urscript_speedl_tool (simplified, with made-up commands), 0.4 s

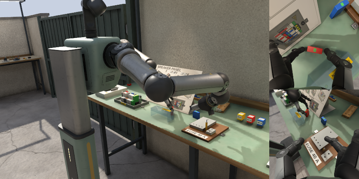R 311 454 1060, -13 58 81, 99 1 15, 58, tips 0 -38 145, 23 103 129, 0 37 146, -23 103 129. L 208 553 1347, 47 88 -3, -8 0 -100, 54, tips 0 38 145, 23 -102 129, 0 -34 146, -23 -99 132. Base. Camera 603, -2 29 96, 100 6 0

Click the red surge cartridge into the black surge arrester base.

right: speedl(in_tool([0.000, 0.000, 0.000, 0.00, 0.00, 0.00]), a=5)
right: rq_move(137)
right: set_thumb([0.000, 0.000, 0.000])
right: set_index([0.000, 0.000, 0.000])
right: set_middle([0.000, 0.000, 0.000])
right: set_ring([0.000, 0.000, 0.000])
left: speedl(in_tool([-0.005, 0.000, 0.008, 0.00, 0.00, 0.00]), a=5)
left: rq_move(144)
left: set_thumb([0.000, -0.006, 0.000])
left: set_index([0.000, 0.000, 0.000])
left: set_middle([0.000, 0.006, 0.000])
left: set_ring([0.000, -0.003, -0.002])
set_base([0.000, 0.000, 0.000])
